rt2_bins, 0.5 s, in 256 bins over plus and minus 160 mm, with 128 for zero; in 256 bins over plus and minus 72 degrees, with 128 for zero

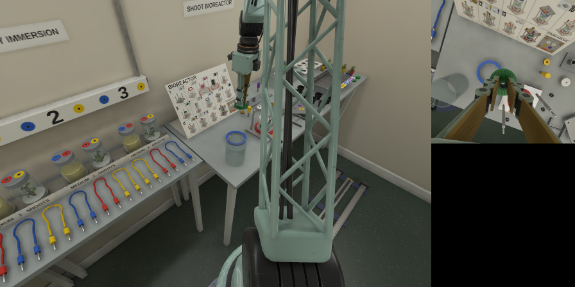R 594 -517 209, 1 1 -100, 26 -97 -1, 20. Base. Camera 41 155 738, 54 -48 -69, -67 -74 0

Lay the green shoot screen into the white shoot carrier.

0 75 59 134 128 128 128 230 128 128 128
